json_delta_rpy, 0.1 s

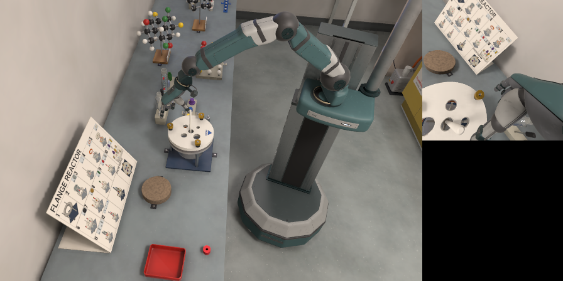R 363 -574 216, -9 19 -98, 43 -88 -21, 72, tips 15 -12 123, 16 106 124, 6 44 74. Base. Camera 1262 -127 1173, -64 -20 -74, -35 93 5

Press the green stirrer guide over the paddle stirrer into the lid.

{"arm": {"position": {"x": -12.4, "y": -1.6, "z": -1.0}, "rotation": {"roll": -0.2, "pitch": -0.7, "yaw": -2.0}, "grip": 0.61, "thumb": {"thumb_x": -0.1, "thumb_y": 14.1, "thumb_z": 2.0}, "index": {"index_x": -0.9, "index_y": -14.2, "index_z": 1.7}}}
